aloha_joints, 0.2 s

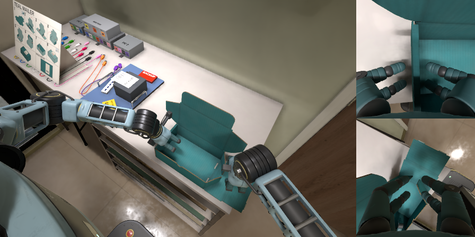R joints 78 54 -89 114 -111 74 34, 481 -174 992, 25 8 -96, -84 -47 -26, 23, tips 19 -20 131, 19 19 131, -19 20 131, -19 -19 131. L joints 45 39 -69 110 -143 77 -22, 480 108 905, 38 -8 -92, 3 -99 10, 32, tips 19 24 109, 19 -24 109, -19 -24 109, -19 24 109. Torso joints 785. Base. Camera 177 -160 1591, 49 36 -80, 62 -78 3
[0.782, 0.689, -1.211, 1.922, -2.504, 1.347, -0.376, 0.29, 0.019, 0.024, 0.109, 0.019, -0.024, 0.109, -0.019, -0.024, 0.109, -0.019, 0.024, 0.109, 1.368, 0.944, -1.556, 1.994, -1.930, 1.289, 0.589, 0.21, 0.019, -0.020, 0.131, 0.019, 0.019, 0.131, -0.019, 0.020, 0.131, -0.019, -0.019, 0.131, 0.785, 0.000, 0.000, 0.000]

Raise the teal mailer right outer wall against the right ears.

[0.858, 0.588, -1.182, 1.923, -2.447, 1.623, -0.239, 0.29, 0.019, 0.024, 0.109, 0.019, -0.025, 0.109, -0.019, -0.024, 0.109, -0.019, 0.025, 0.108, 1.368, 0.946, -1.554, 1.995, -1.928, 1.288, 0.586, 0.21, 0.019, -0.020, 0.131, 0.019, 0.019, 0.131, -0.019, 0.020, 0.131, -0.019, -0.020, 0.131, 0.785, 0.000, 0.000, 0.000]
